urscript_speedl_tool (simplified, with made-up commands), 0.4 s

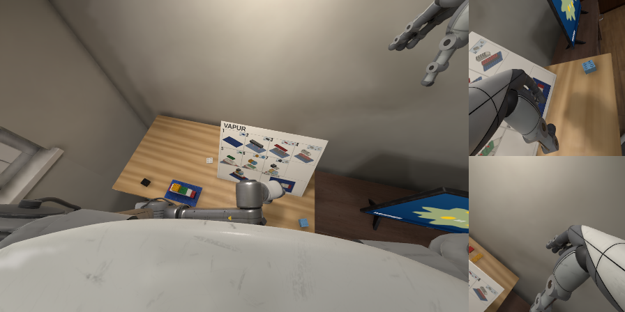R 359 191 327, 1 100 -1, 10 1 100, 104, tips 9 -10 133, 25 112 135, 7 113 135, -11 113 131. L 143 668 159, -1 100 1, -91 -1 -42, 27, tips 15 -20 122, 17 -81 123, 6 -47 80, -11 -43 71. Base. Head 6 60. Camera 765, 0 88 48, 100 0 0

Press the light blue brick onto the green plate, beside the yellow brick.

right: speedl(in_tool([0.000, 0.000, 0.000, 0.00, 0.00, 0.00]), a=5)
right: rq_move(0)
right: set_thumb([0.000, 0.000, 0.000])
right: set_index([0.000, 0.000, 0.000])
right: set_middle([0.000, 0.000, 0.000])
right: set_ring([0.000, 0.000, 0.000])
left: speedl(in_tool([0.189, -0.147, 0.016, 0.00, 0.02, 0.53]), a=5)
left: rq_move(188)
left: set_thumb([0.000, 0.000, 0.000])
left: set_index([0.000, 0.000, 0.000])
left: set_middle([0.000, 0.000, 0.000])
left: set_ring([0.000, 0.000, 0.000])
set_base([0.000, 0.000, 0.000])
set_head([0.00, 0.00])
